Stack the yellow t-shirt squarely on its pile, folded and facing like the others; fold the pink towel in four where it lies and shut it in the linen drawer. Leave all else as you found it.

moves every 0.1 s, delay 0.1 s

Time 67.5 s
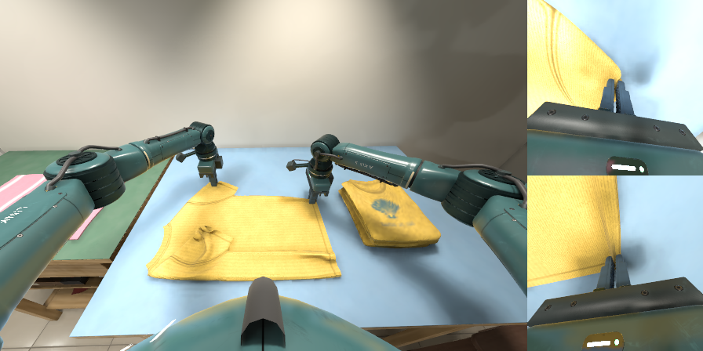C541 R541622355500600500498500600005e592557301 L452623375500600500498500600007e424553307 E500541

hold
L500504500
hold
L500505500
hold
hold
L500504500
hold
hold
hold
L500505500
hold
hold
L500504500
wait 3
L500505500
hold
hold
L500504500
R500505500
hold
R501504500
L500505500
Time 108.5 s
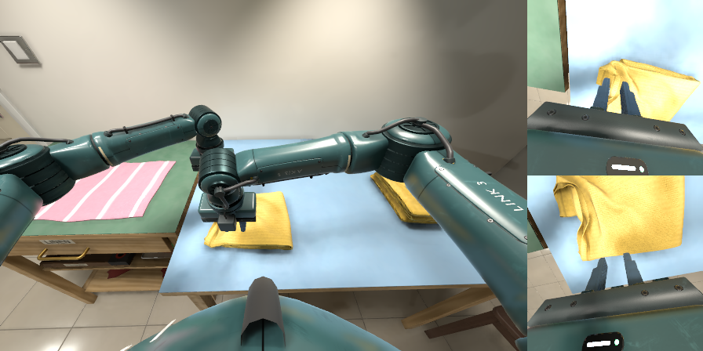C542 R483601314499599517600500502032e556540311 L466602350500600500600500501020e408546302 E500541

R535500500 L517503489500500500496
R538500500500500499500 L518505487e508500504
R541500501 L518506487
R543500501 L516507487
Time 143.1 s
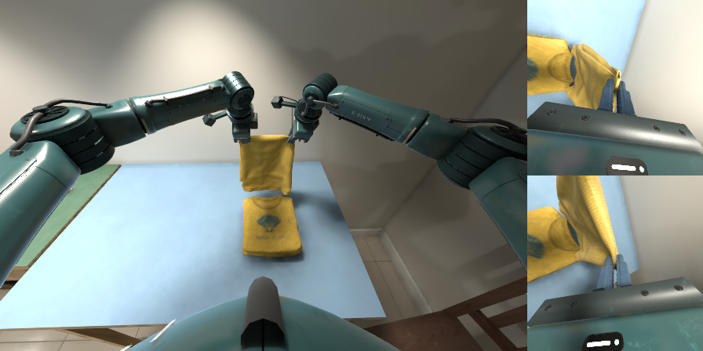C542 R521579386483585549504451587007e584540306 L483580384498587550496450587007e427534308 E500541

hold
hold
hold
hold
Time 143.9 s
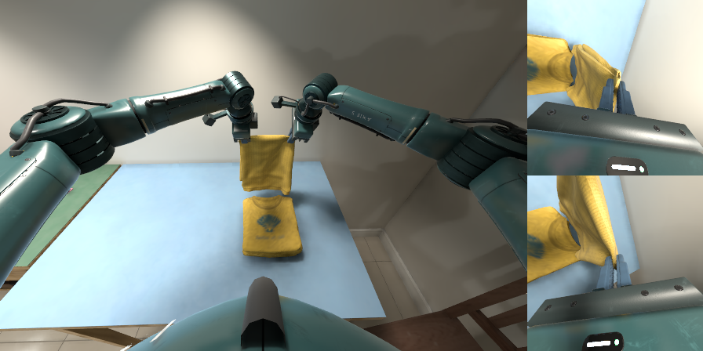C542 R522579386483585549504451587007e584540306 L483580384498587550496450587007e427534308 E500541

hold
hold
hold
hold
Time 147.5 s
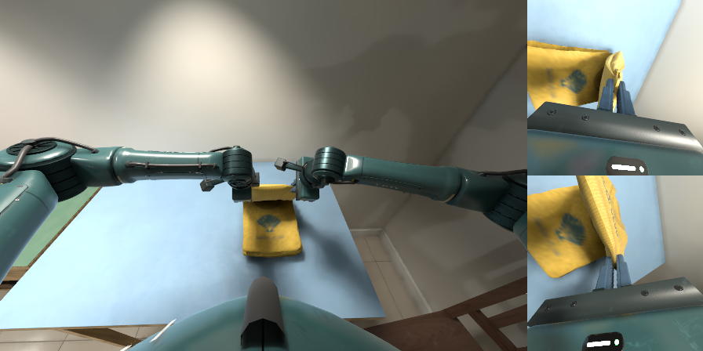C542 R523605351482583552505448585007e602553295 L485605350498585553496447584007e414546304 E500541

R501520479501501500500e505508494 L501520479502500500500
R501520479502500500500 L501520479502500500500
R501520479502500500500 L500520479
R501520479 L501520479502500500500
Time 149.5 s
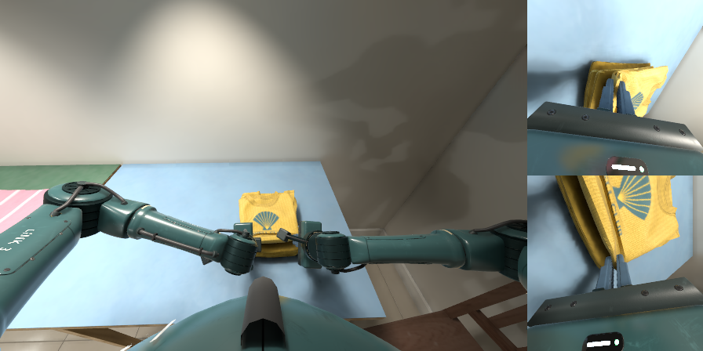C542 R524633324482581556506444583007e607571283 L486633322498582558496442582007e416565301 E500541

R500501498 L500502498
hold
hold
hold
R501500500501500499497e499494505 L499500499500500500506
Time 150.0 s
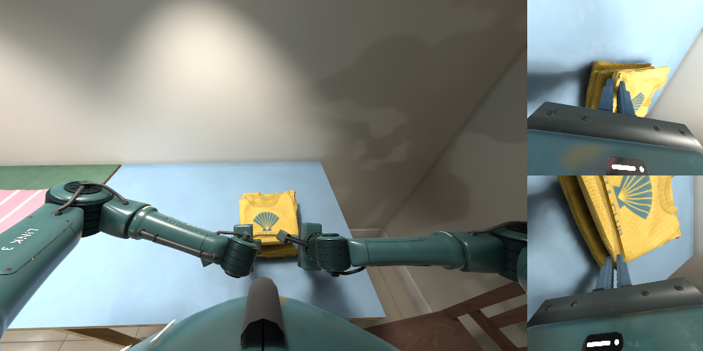C542 R524633323483581556507444583007e606571283 L486633321498582558496442582007e417565301 E500541

R501500500501499499503e498491507 L499501499499500500510
R500500500e498493506 L499501499499500500503
R500500499500500500506
L500499500500500500503
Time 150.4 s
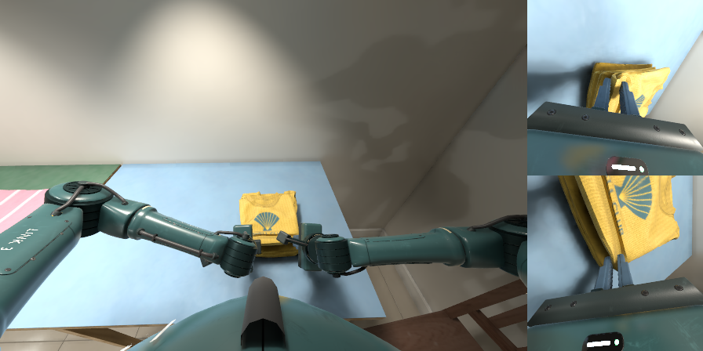C542 R524633323483581557506443582015e606568285 L486633321498582557496443582011e416565301 E500541

R500500500499500500508 L500499500500500500513
R500500500 L500499500499500500500
R500498500499500500500 L500498500499500500506
R500497498499500500500 L500497499499500500500
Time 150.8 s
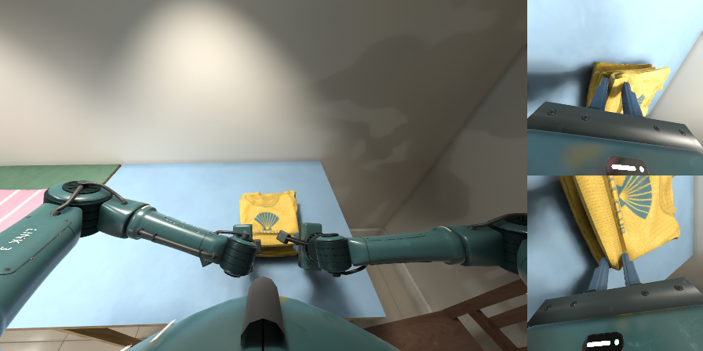C542 R524633323483581556506444583025e606568286 L486633321498583556496444583024e416564301 E500541

R500496497498499500504 L500496497498500500500
R500493495497499500500 L500493495497500500500
R500489493496499500500 L500489493497500500503
R500487492496500499500 L500487491496500500500
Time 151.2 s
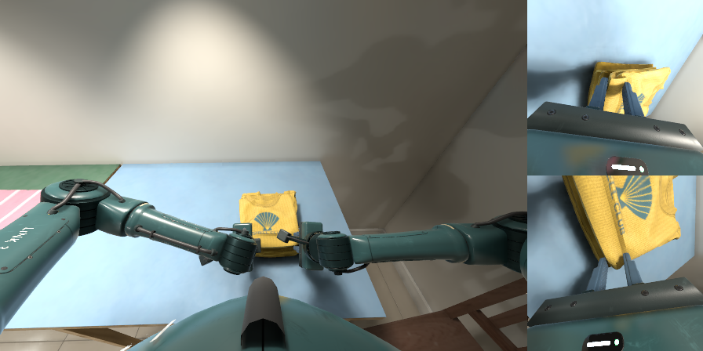C542 R524631322483583554505446584029e607567286 L486631320498584554496446584027e416563301 E500541

R501487491495499499500 L499487491494500500500
R505487491493499500500 L492487491493500500500
R512486491492499500503 L484486491492500500500
R515485492491498499500 L479485491491500500500
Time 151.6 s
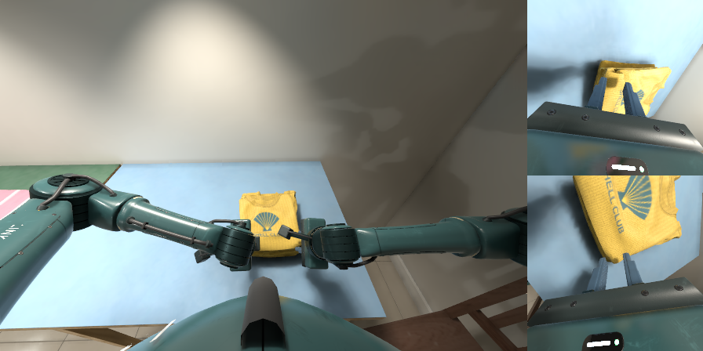C542 R525626318483587547504453588029e608563286 L485626316498588547496453588030e413560301 E500541

R515485491489498499500 L478485491489499500500
R514485491488498500500 L479485491488499499500
R515484491488498500500 L480485491488500499500e477481490
R515485492489498499500 L480486492489500500500e477484489
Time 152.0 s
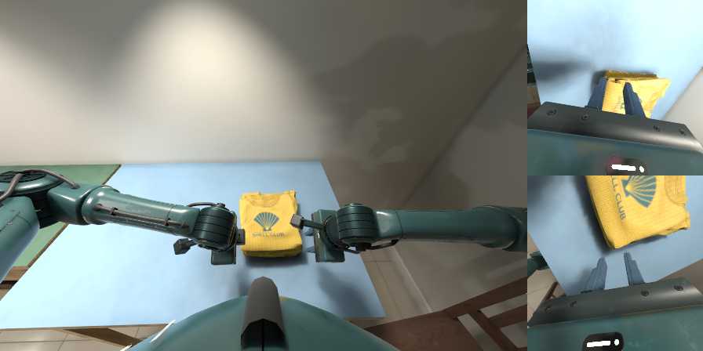C542 R532619314482593533501466594032e614556282 L476619312498594534495466594030e403554297 E500541

R514487493491498499500 L481487493490500500500e479488488
R509493496494499500500 L488493495494500500500e487494492
L496497499e496496498
L500500500
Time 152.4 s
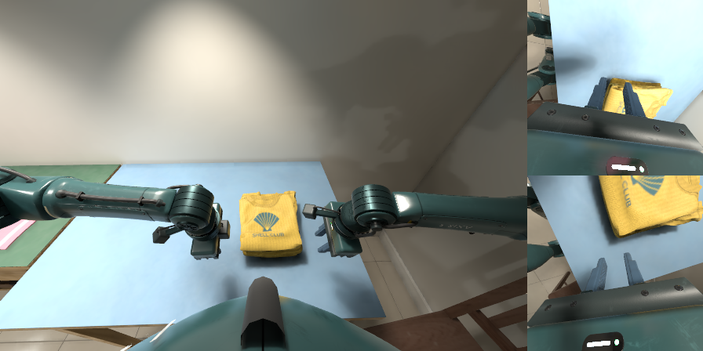C541 R537614312482596520499479598032e618550279 L469614309499598521495479598030e395549293 E500541

L500500501500500500500
hold
B500501500
B500503500
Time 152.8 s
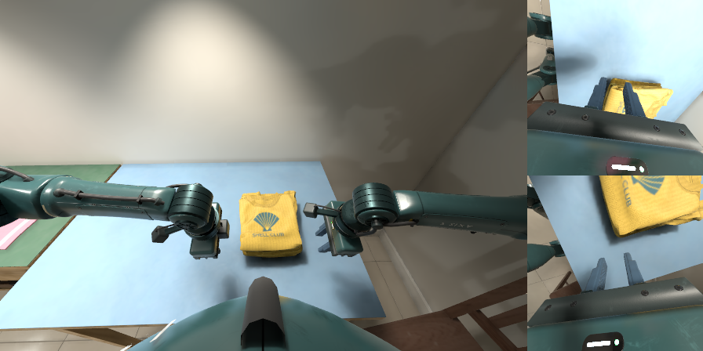C542 R537614312482596520499479598032e618550279 L469614310499598521495479598030e395549293 E500541

B499505500
B499507500
B498509500
B498511500
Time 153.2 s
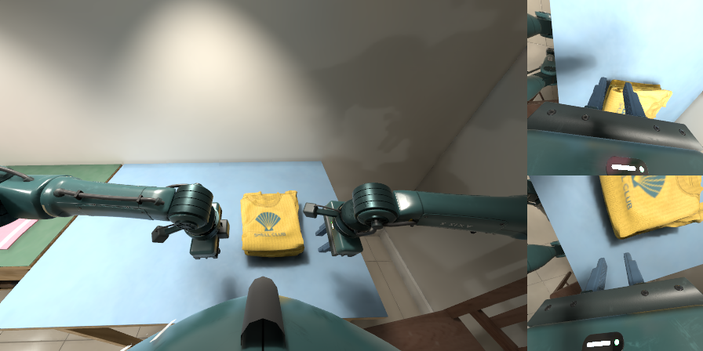C542 R537614312482596520499479598032e618550279 L469614310499598521495479598030e395549293 E500541

B498512500
B498514500
B498516500
B497519500
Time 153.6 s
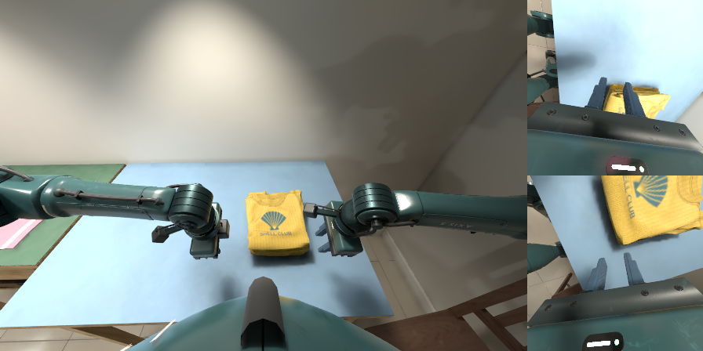C542 R537614312482596520499479598032e617550279 L469614310499598521495479598030e394549293 E500541

B497520500
B497522501
B496523501
B496525500
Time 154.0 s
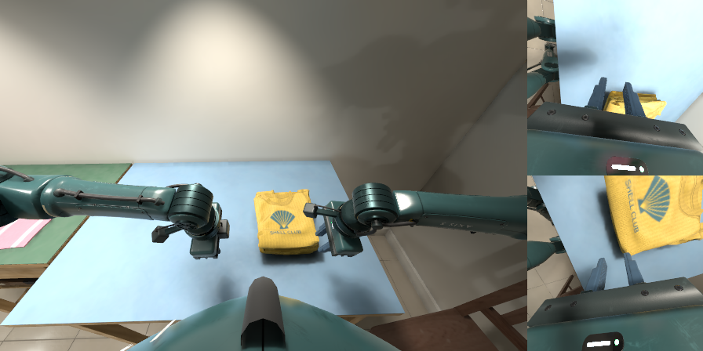C541 R537614312482596520499479598032e618550279 L469614310499598521495479598030e395549293 E500541

B496527500
B496529500
B495530500
B495531500
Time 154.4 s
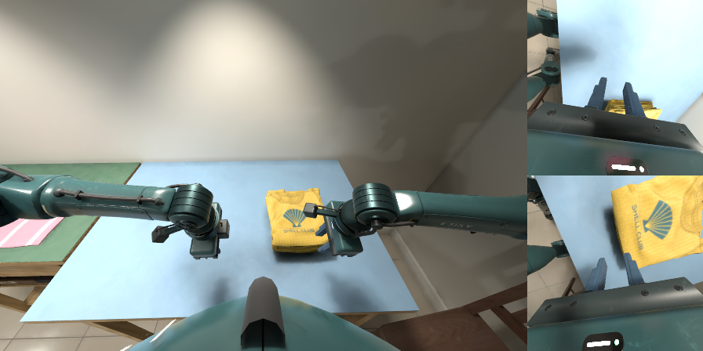C542 R537614312482596520499479598032e618550279 L469614310499598521495479598030e395549293 E500541

L500500499 B495532500
B495533500
B495535500
B495536501
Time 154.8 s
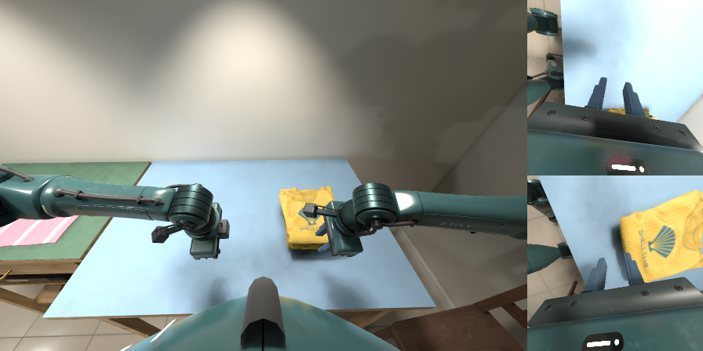C542 R537614312482596520499479598032e618550279 L469614309499598521495479598030e395549293 E500541

B494537501
B494538500
B494539500
B494539500
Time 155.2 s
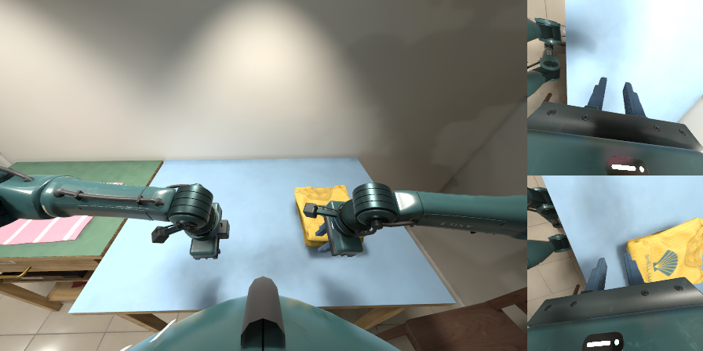C541 R537614312482596520499479598032e616550279 L469614309499598521495479598030e393549293 E500541

B494540501
B494541500
B494541500
B493542500
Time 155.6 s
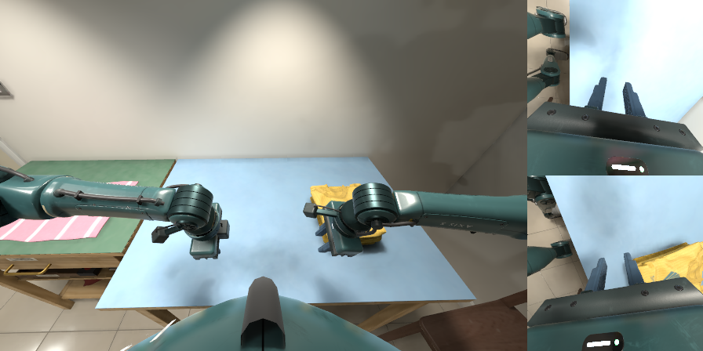C542 R537614312482596520499479598032e616550279 L469614309499598521495479598030e393549293 E500541

B493542501
B493543501
B494543500
B494542500
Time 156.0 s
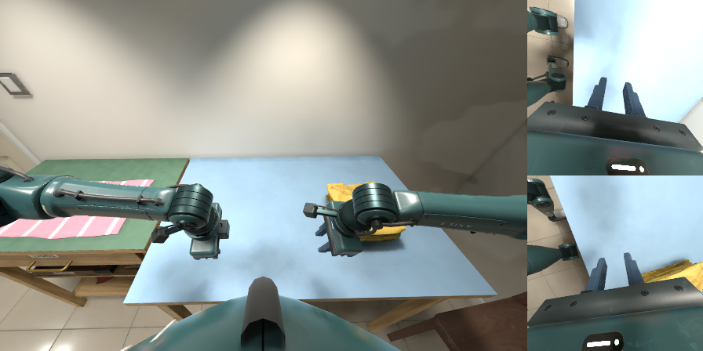C541 R537614312482596520499479598032e616550279 L469614309499598521495479598030e393549293 E500541

R500500500 B494542500
B493543501
B493542500
B493542500
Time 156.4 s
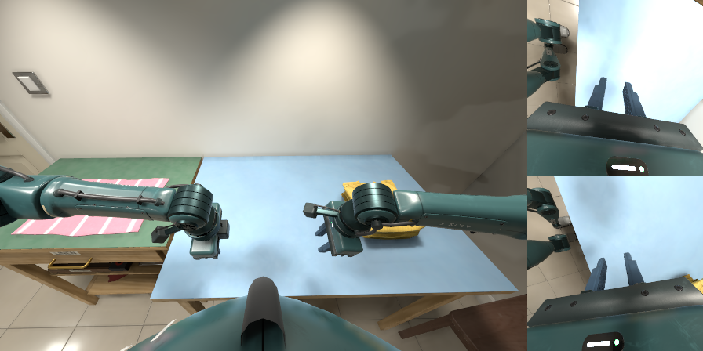C542 R537614312482596520499479598032e618550279 L469614309499598521495479598030e395549293 E500541

B494542500
B494541501
B494540501
B494539500
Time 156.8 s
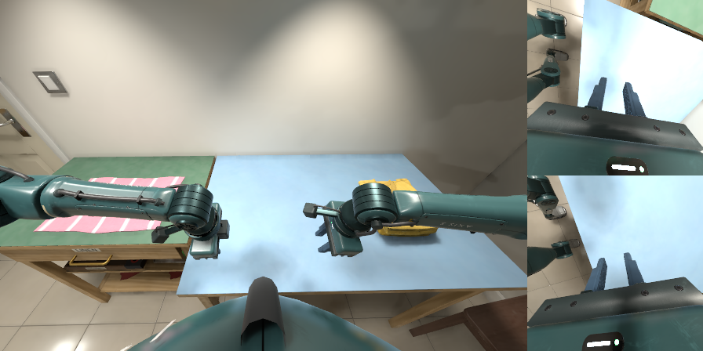C542 R537614312482596520499479598032e616550279 L469614309499598521495479598030e393549293 E500541

B494538500
B494537500
B494537500
B495536500
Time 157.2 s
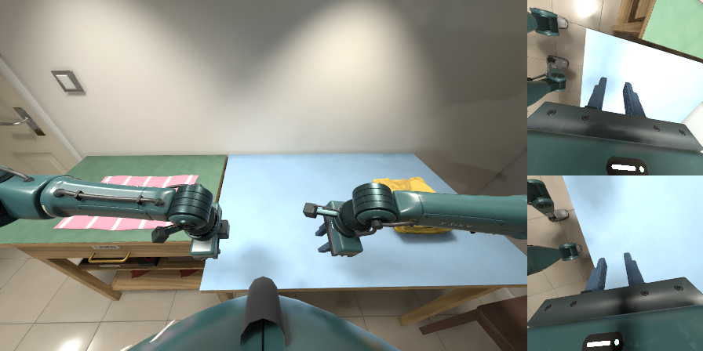C542 R537614312482596520499479598032e618550279 L469614309499598521495479598030e395549293 E500541

B495535501
B495533501
B495532500
B495531500
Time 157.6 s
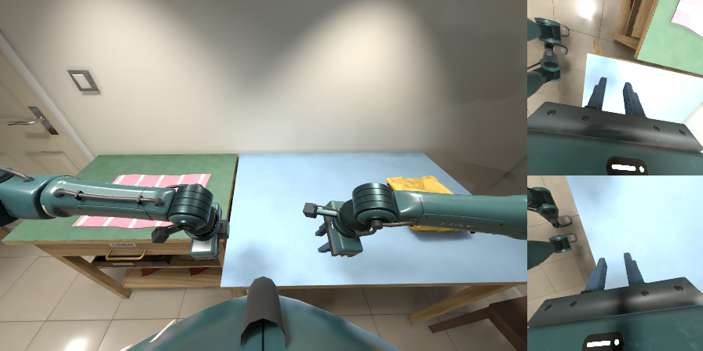C542 R537614312482596520499479598032e618550279 L469614309499598521495479598030e395549293 E500541

B495530500
B496528500
B496526500
B496524500
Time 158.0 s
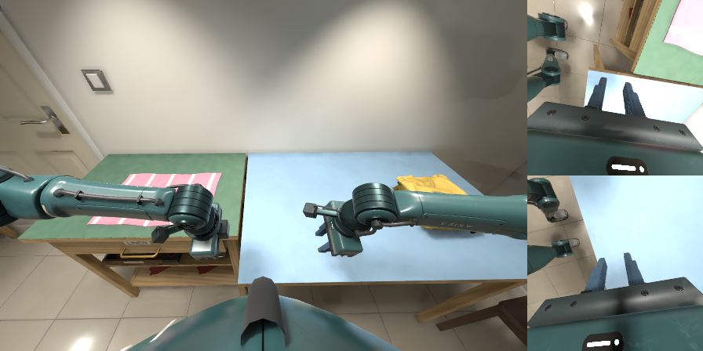C541 R537614312482596520499479598032e618550279 L469614309499598521495479598030e395549293 E500541

B496523500
B497521500
B497520501
B498518501
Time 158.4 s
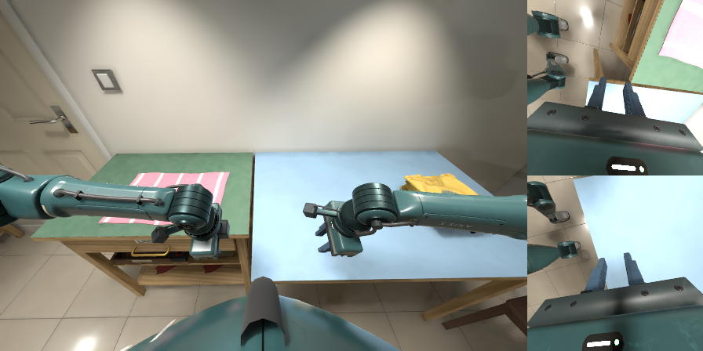C541 R537614312482596520499479598032e617550279 L469614309499598521495479598030e394549293 E500541

B498516500
B498514500
B498512500
B498510500
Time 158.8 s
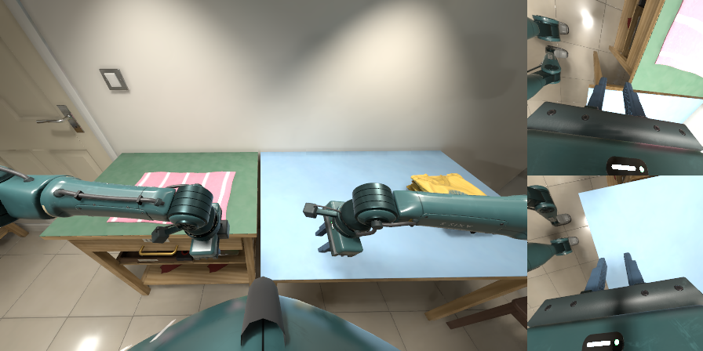C542 R537614312482596520499479598032e618550279 L469614309499598521495479598030e395549293 E500541

B499508500
B499506500
B499504500
hold
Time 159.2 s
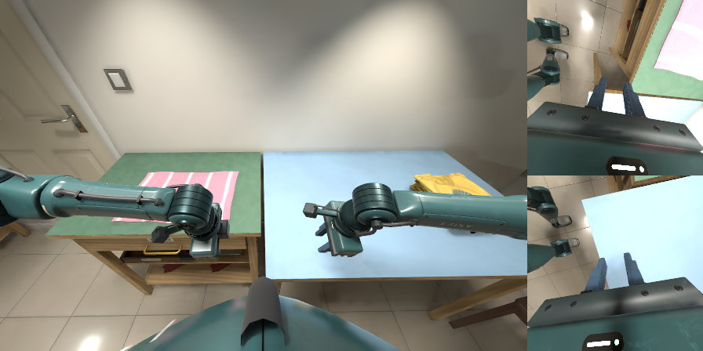C541 R537614312482596520499479598032e618550279 L469614309499598521495479598030e395549293 E500541

B500502500
B502504500
B503507500
B504511500
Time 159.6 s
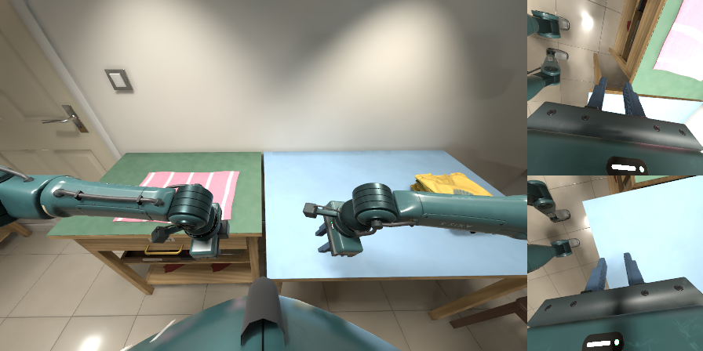C541 R537614312482596520499479598032e618550279 L469614309499598521495479598030e394549293 E500541

B505515500
B507520500
B508523500
B509526500
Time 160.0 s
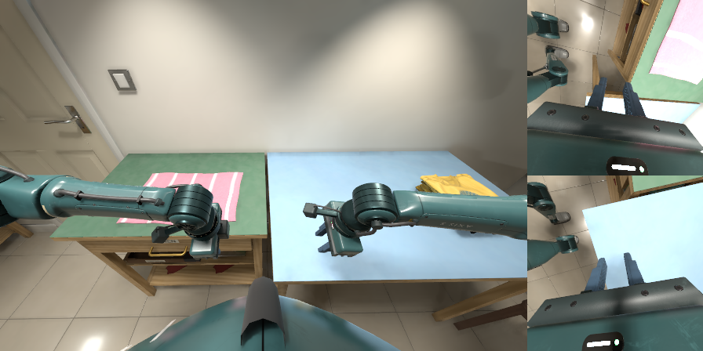C541 R537614312482596520499479598032e617550280 L469614309499598521495479598030e393549294 E500541

B510528500
B511531500
B511533500
B512535500
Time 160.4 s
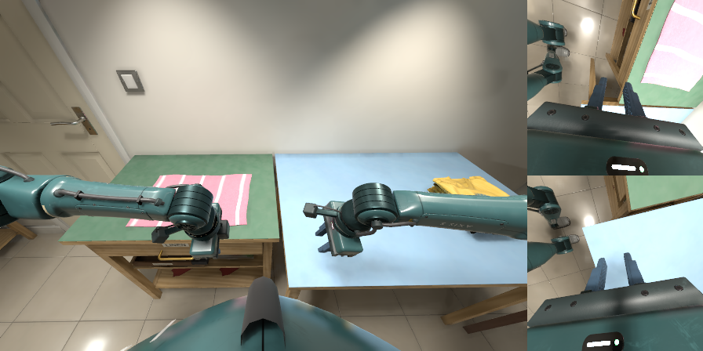C541 R537614312482596520499479598032e618550279 L469614309499598521495479598030e395549293 E500541

B513537500
B514539500
B514539500
B514540500
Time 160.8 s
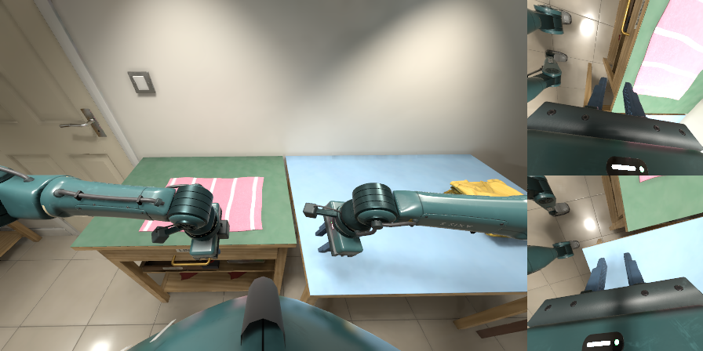C541 R537614312482596520499479598032e618550279 L469614309499598521495479598030e395549293 E500541

B514540500
B514541501
B514540501
B513539500
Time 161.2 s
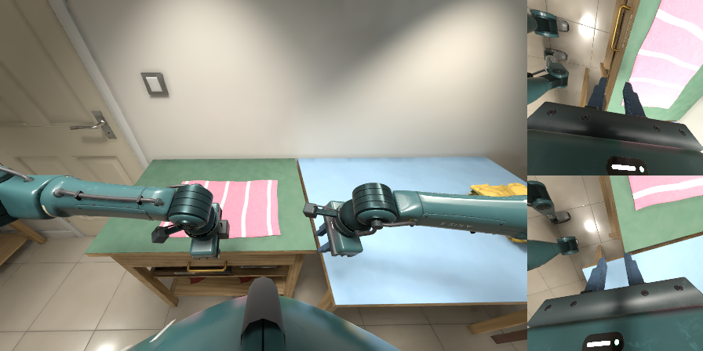C542 R537614312482596520499479598032e616550280 L469614309499598521495479598030e393549294 E500541

B513538500
B513536500
B512534500
B511531500
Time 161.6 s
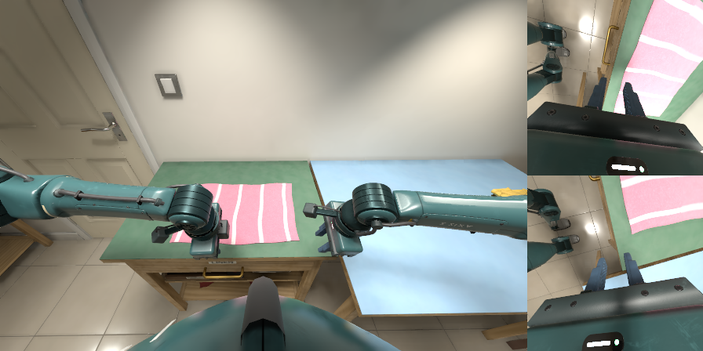C541 R537614312482596520499479598032e618550279 L469614309499598521495479598030e395549293 E500541

B510530500
B509527500
B508523500
B507520500
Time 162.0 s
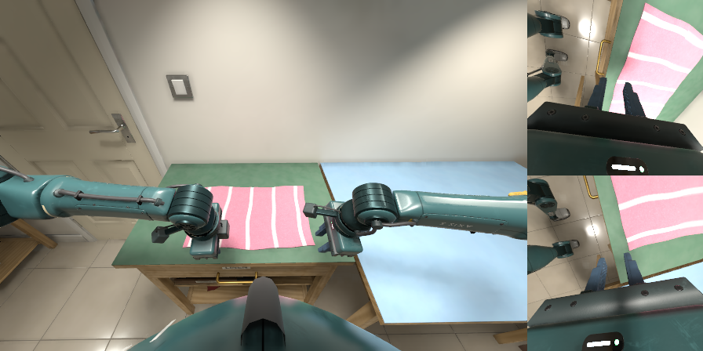C542 R537614312482596520499479598032e617550279 L469614309499598521495479598030e394549293 E500541

B506516500
B505512500
B503509500
hold
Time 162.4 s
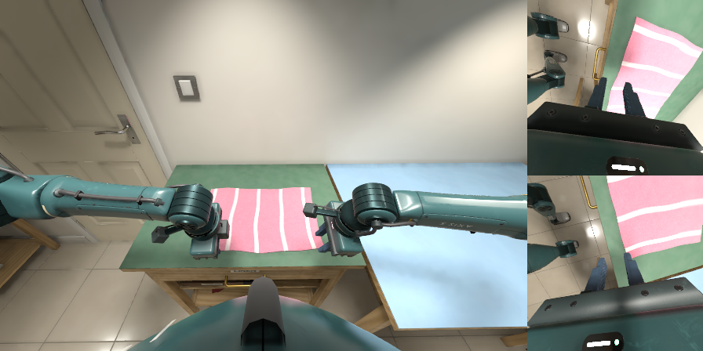C542 R537614312482596520499479598032e619550279 L469614309499598521495479598030e395549293 E500541

hold
hold
hold
hold
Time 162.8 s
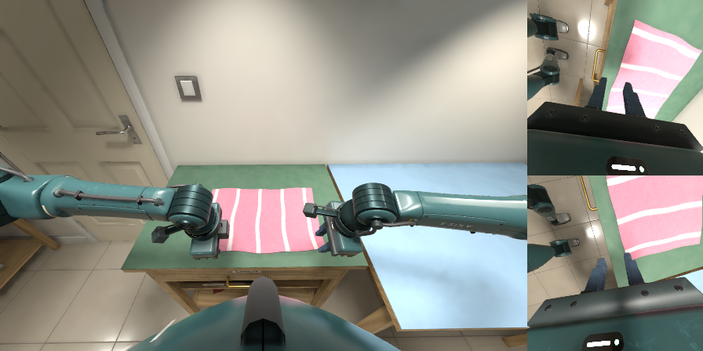C541 R537614312482596520499479598032e618550279 L469614309499598521495479598030e395549293 E500541

hold
B503501500
B515503501
B530507503
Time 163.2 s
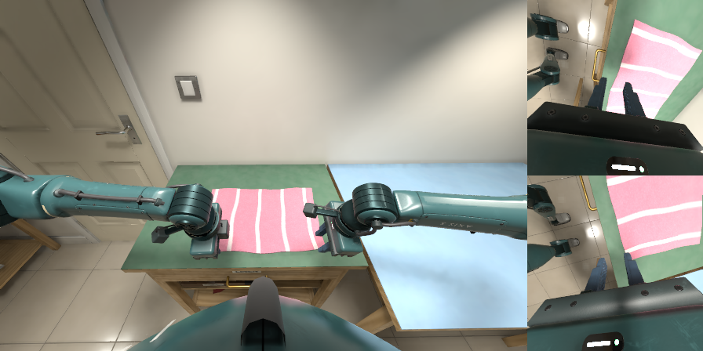C541 R537614312482596521499479598032e618550281 L469614310499598521495479598030e394549295 E500541

B539509504
B538510504
B528507502
hold
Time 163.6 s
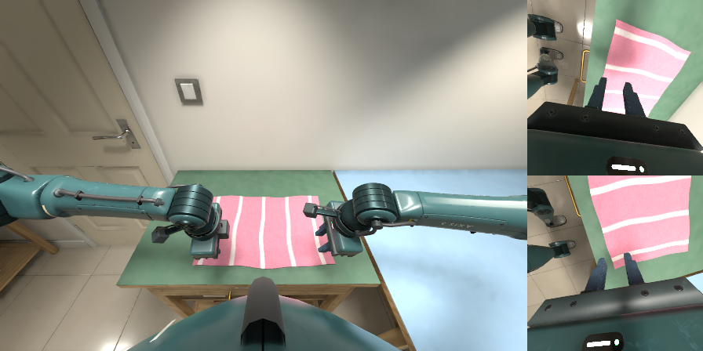C542 R537614311482596520499479598032e618550280 L469615309499598521495479598030e395549293 E500541

hold
hold
hold
hold
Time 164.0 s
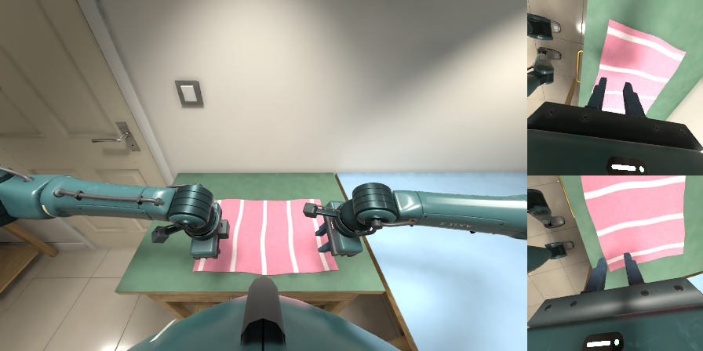C541 R537614312482596520499479598032e618550280 L469614310499598521495479598030e395549294 E500541

hold
hold
hold
hold
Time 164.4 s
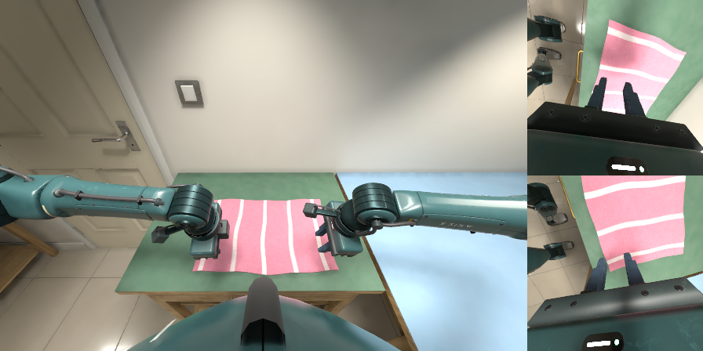C541 R537614312482596520499479598032e618550279 L469614309499598521495479598030e395549293 E500541

R502499509499500499500 L498499508499500500500
R504497517 L496497517
R505496524498500499500 L494496524498500500500
R506497525498500498500 L494496525498501500500
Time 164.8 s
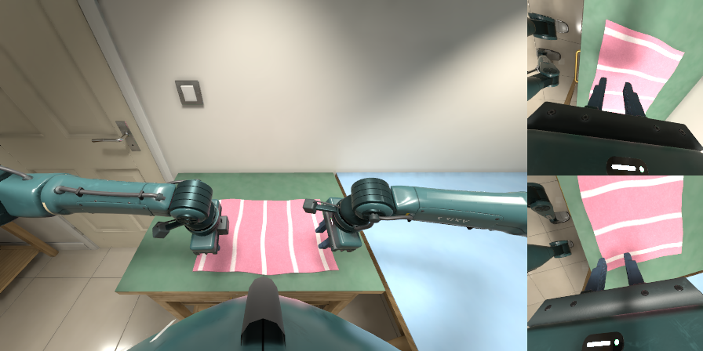C541 R538614315483597520499480598032e618550280 L468614313499598520495480598030e394548293 E500541

R507497528497500498500 L494496527497501500500
R508496529497501498500 L493496529497500500500
R508495532497501498500 L493495532497500500500
R508495533498500497500 L493495532498500499500
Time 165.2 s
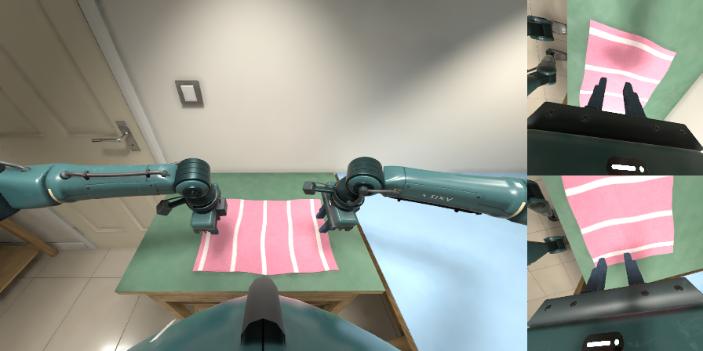C542 R541612328486598515499484599032e614548285 L465612326499599515496485599030e395546294 E500541

R508495534498500497500 L492495533498501499500
R509495535497500497500 L491495534497501500500
R509495535497500498500 L491495535497501500500e510493508
R509495535497500498500e483494516 L492495535497500500500e511494508
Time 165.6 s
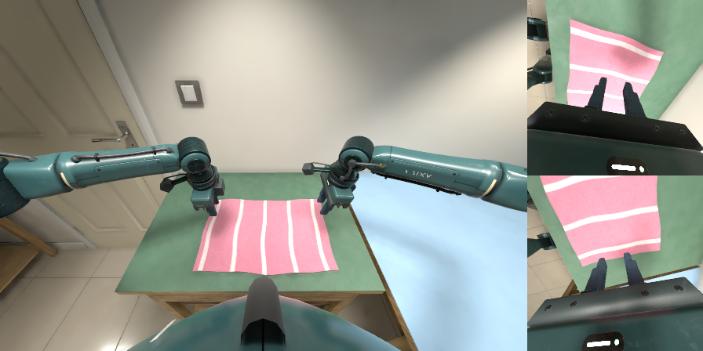C541 R544610341490599512498488599032e610548289 L462610338500599512497488599030e397546295 E500541

R509495535497501497500 L492495535498500500500
R508495535498501497500 L492495534497500500500
R508496534498500498500 L491495533497501500500
R508495533498500498500 L492495533498501500500
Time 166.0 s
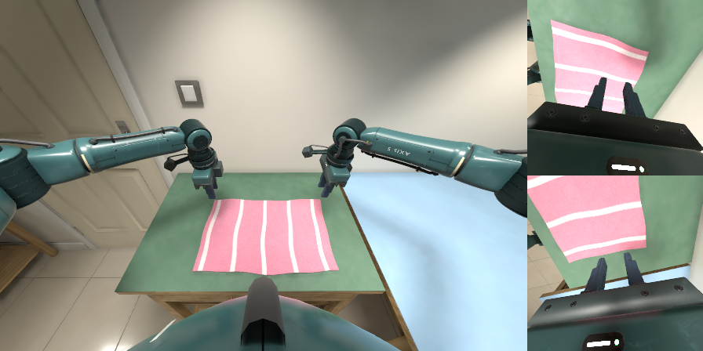C541 R548608355493600507499493600032e602546296 L458608352500600507497493600030e402544299 E500541

R508495532497500497500 L493495532498500500500
R507496531497500497500 L493495530498500500500
R507497529498500498500 L493496528498500500500
R507497527499501498500 L493496526498501501500
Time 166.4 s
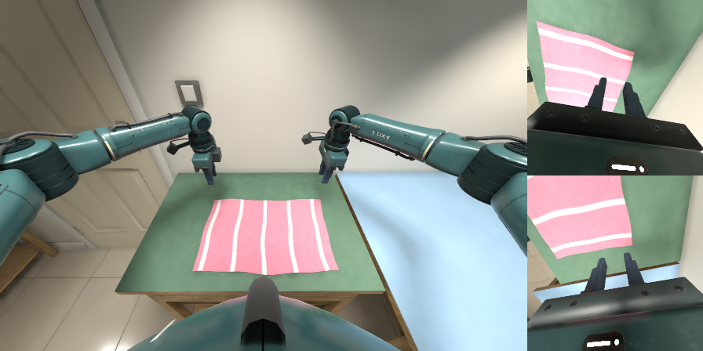C542 R551606369497600503498497600032e591545303 L455606366500600503498497600030e411544303 E500541

R507497524499501498500 L495496524
R505497521499500498500 L495496521499500500500
R503498513 L497498513
R501499505500500499500
